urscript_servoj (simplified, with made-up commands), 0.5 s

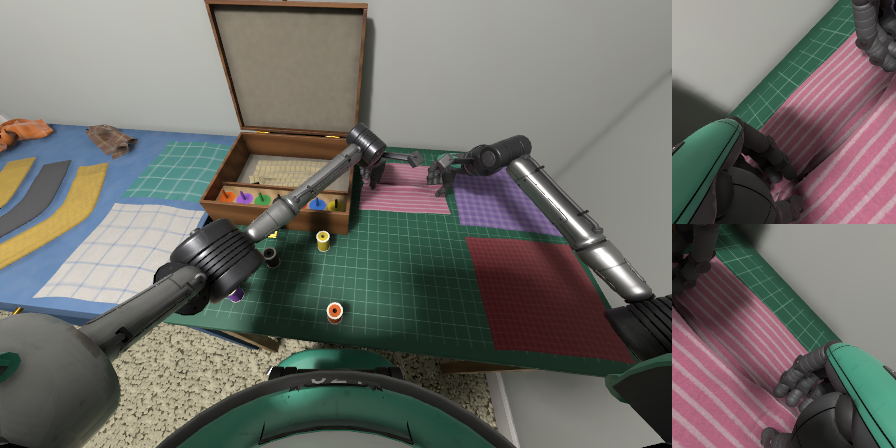R joints 35 45 -28 92 44 -62 15, 583 -285 15, -1 3 -100, 99 15 0, 29, tips 15 24 124, 21 68 125, 4 67 125, -12 67 122, -28 69 109. L joints 56 -6 -50 61 16 -65 29, 603 -113 15, -1 -2 -100, -94 34 0, 17, tips 15 -32 124, 21 -61 125, 4 -67 125, -12 -60 122, -27 -62 109. Torso joints 242. Base. Head 0 48. Camera 131 0 483, 57 0 -82, 0 -100 0
right: servoj([0.6108, 0.7825, -0.4858, 1.6088, 0.7636, -1.0836, 0.2548])
right: rq_move(178)
right: set_thumb([0.015, 0.024, 0.124])
right: set_index([0.021, 0.068, 0.125])
right: set_middle([0.004, 0.067, 0.125])
right: set_ring([-0.012, 0.067, 0.122])
right: set_little([-0.028, 0.069, 0.109])
left: servoj([0.9739, -0.1067, -0.8693, 1.0661, 0.2810, -1.1392, 0.5119])
left: rq_move(210)
left: set_thumb([0.015, -0.032, 0.124])
left: set_index([0.021, -0.061, 0.125])
left: set_middle([0.004, -0.067, 0.125])
left: set_ring([-0.012, -0.060, 0.122])
left: set_little([-0.027, -0.062, 0.109])
set_torso([0.242])
set_base([0.000, 0.000, 0.0000])
set_head([-0.0003, 0.8395])

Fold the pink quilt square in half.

right: servoj([0.6157, 0.7768, -0.4880, 1.5977, 0.7616, -1.0797, 0.2493])
right: rq_move(255)
right: set_thumb([0.017, 0.049, 0.118])
right: set_index([0.021, 0.054, 0.123])
right: set_middle([0.004, 0.060, 0.123])
right: set_ring([-0.012, 0.061, 0.122])
right: set_little([-0.027, 0.062, 0.109])
left: servoj([0.9742, -0.1075, -0.8692, 1.0628, 0.2815, -1.1376, 0.5112])
left: rq_move(209)
left: set_middle([0.004, -0.066, 0.126])
left: set_ring([-0.012, -0.059, 0.122])
left: set_little([-0.027, -0.061, 0.109])
set_base([0.000, 0.000, -0.0001])
